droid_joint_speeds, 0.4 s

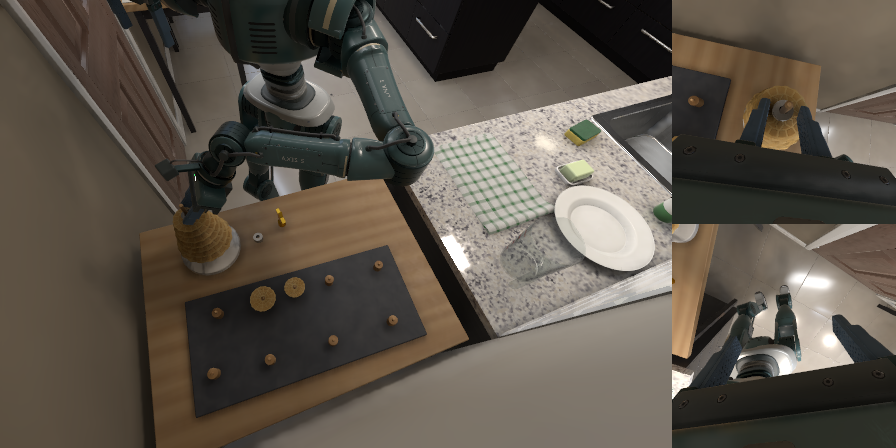R joints -15 134 55 138 -39 77 -110, 235 -169 364, 0 0 -100, 0 -100 0, 110. L joints 77 49 -84 117 63 -56 -150, 490 93 196, 45 -42 -79, -68 -73 0, 34. Torso joints 492. Base. Camera 647 490 758, -45 -17 -88, -47 88 7

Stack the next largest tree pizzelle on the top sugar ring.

[0.00, 0.00, 0.00, 0.00, 0.00, 0.00, 0.00, 0.00, -0.09, 0.47, 0.06, 0.15, -0.09, 0.16, 0.02, 0.29, 0.000, 0.000, 0.000, 0.000]
